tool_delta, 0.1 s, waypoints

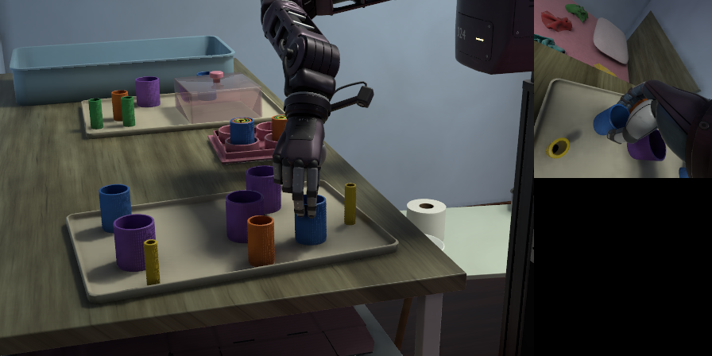R 51 415 1034, 0 100 0, -23 0 -97, 40, tips 12 10 105, 20 62 106, 5 63 105, -9 34 56, -18 33 50. Base. Camera 475, -1 34 94, 100 2 0

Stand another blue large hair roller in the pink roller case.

R500500500500500500483t501514498i499494498m500494498r500500497l500500498 B501500500
